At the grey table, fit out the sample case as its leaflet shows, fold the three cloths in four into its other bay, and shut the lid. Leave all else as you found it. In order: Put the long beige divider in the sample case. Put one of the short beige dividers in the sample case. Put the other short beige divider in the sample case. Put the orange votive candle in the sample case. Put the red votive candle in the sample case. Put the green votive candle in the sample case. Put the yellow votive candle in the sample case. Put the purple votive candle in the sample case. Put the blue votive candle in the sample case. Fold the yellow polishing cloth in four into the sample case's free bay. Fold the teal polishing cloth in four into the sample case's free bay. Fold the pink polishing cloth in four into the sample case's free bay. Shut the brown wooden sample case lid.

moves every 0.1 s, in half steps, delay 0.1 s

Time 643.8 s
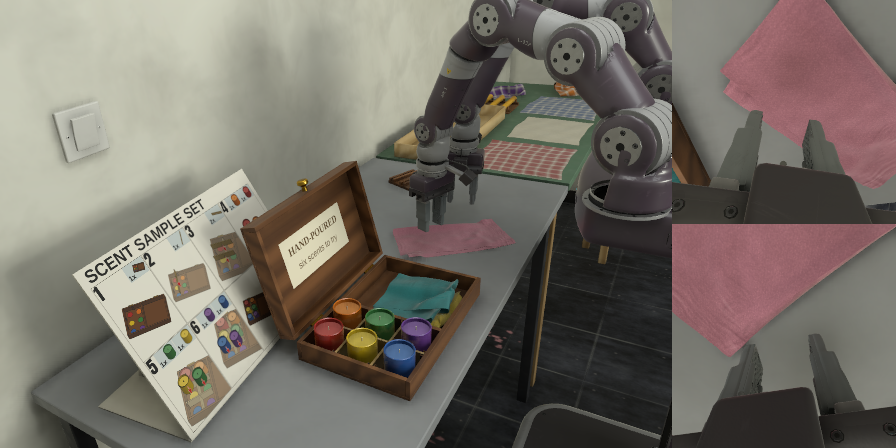C526 R568650568500600498405501531044e602532557 L545649534500600501581500559038e570532506

R473506484500462500500 L539508470500538500497
R473508484500464500500 L541512472500536500500
R473512484500464502500 L542518474500534500500
R476520480500470502500 L541530482500530500500
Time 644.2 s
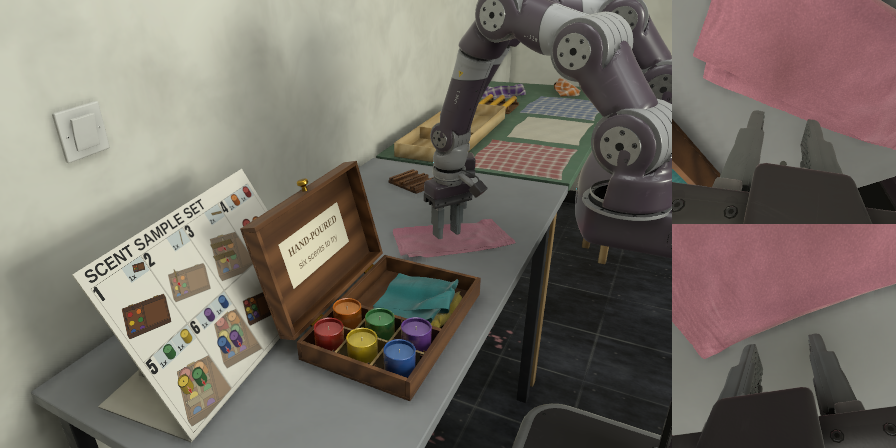C526 R562652565501600498400501504044e598535555 L553652528500600501594500535035e572531505

R478524477500478500500 L537536492498522500500
R482520480500484500500 L529534498498516500500
R486514487500490502500 L520524500500510500500
R495508493 L513512499
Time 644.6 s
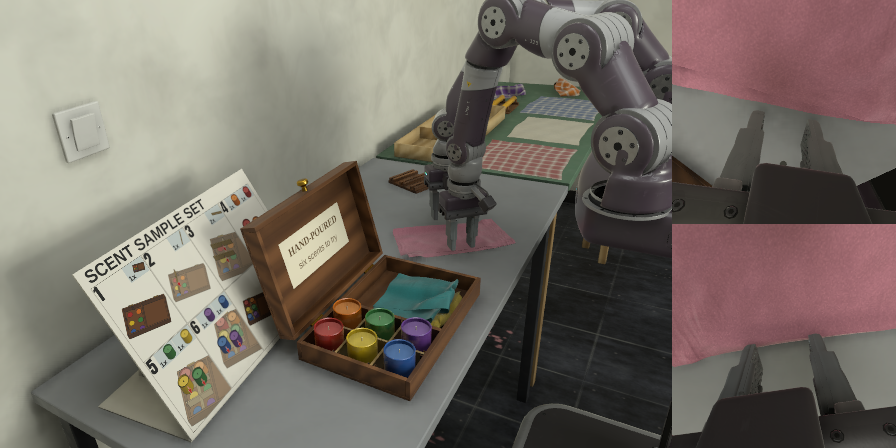C526 R557657561501600498401501485044e594541553 L561659526500600500599500517035e574535509

hold
hold
hold
R500504490 L500506502
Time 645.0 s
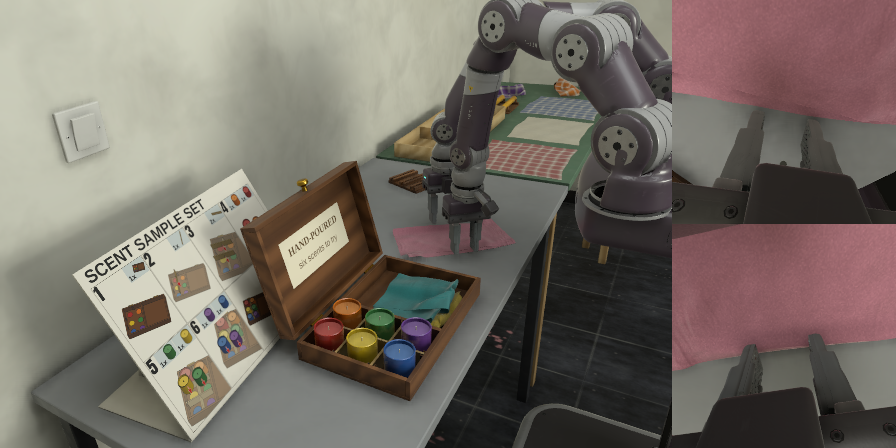C526 R556658560500600498401500484044e594542552 L562660526500600501599500516035e574536510

R502510480 L500514502
R503514478 L500516500
R503514484 L500512500
R502512492 L500508500
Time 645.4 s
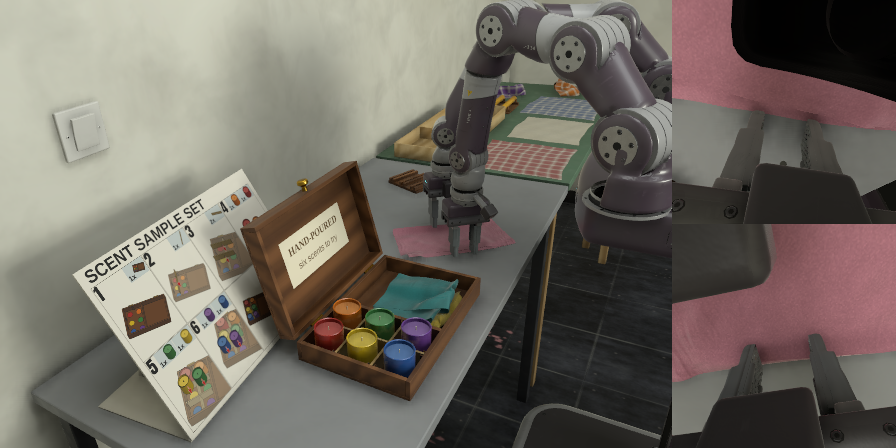C526 R556660557500600498401500484044e593543551 L562663527500600501599499516035e573538510

R502510500
R501510506
R500508510
R499506512
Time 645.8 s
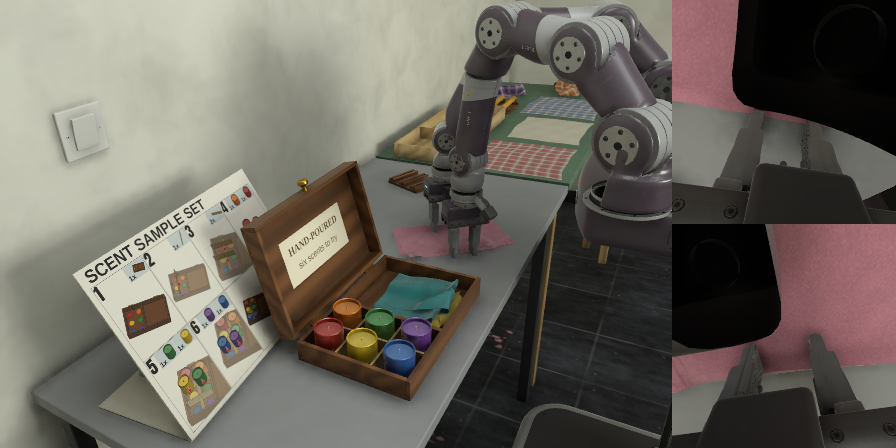C526 R556663557500600498401500484044e592545551 L561664527500600501599500516035e573539511

R499504512
R499504512
R499502512
R500500510
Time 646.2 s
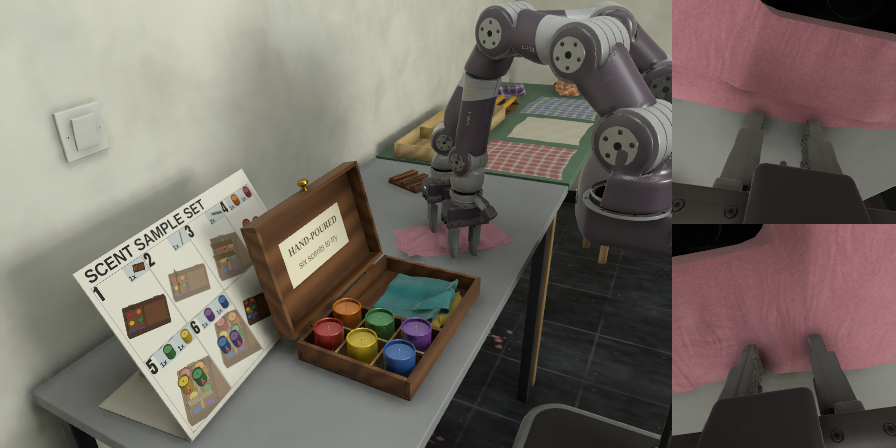C526 R556664560500600498401500484044e592547553 L561664527500600501599500516035e573539511

R498500510
hold
hold
hold
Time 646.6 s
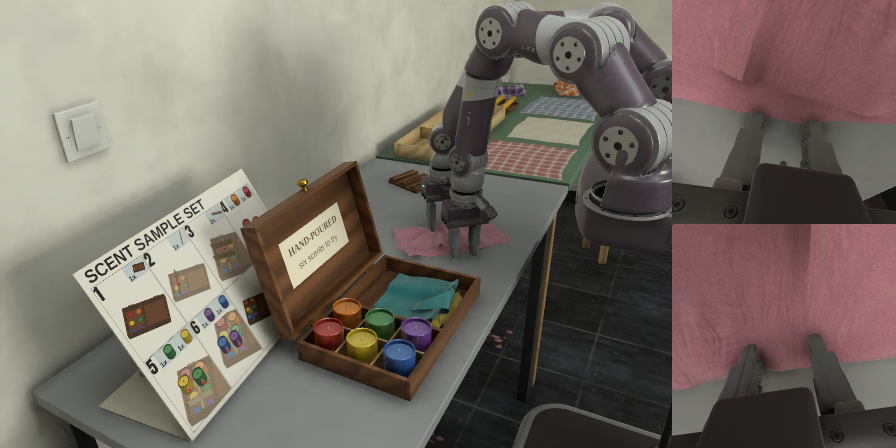C526 R556664561500600498401500484044e592547554 L561664527500600501599500516035e573539511

R500498498502496500500
R501498494502492500500
R502500492500490500500
R502498492500490500500
